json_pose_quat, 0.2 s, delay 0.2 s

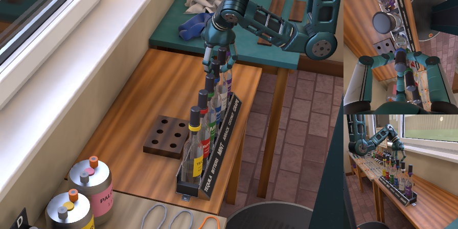R 321 59 266, 0 0 -100, -78 62 0, 34, tips 0 -26 152, 21 12 152, -22 13 152. Base. Camera -208 1405 1174, 36 -71 -60, -88 -46 3
{"arm": {"position": [0.321, 0.059, 0.266], "rotation": [0.001, -0.436, 0.900, 0.000], "gripper": 0.034, "thumb": [0.000, -0.026, 0.152], "index": [0.021, 0.012, 0.152], "middle": [-0.022, 0.013, 0.152]}, "base": [0.000, 0.000, 0.000]}

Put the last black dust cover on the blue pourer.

{"arm": {"position": [0.321, 0.059, 0.268], "gripper": 0.047, "thumb": [0.000, -0.033, 0.152], "index": [0.029, 0.016, 0.152], "middle": [-0.028, 0.017, 0.152]}}
